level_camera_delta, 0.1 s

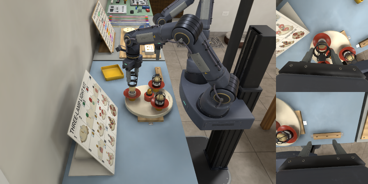R 136 672 1259, 0 100 0, -5 0 100, 72. L -14 663 985, 0 100 0, 60 0 80, 57. Base. Camera 854, 1 61 79, 100 -2 0

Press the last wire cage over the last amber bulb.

R500500500 L500501500500500500488 B500500500
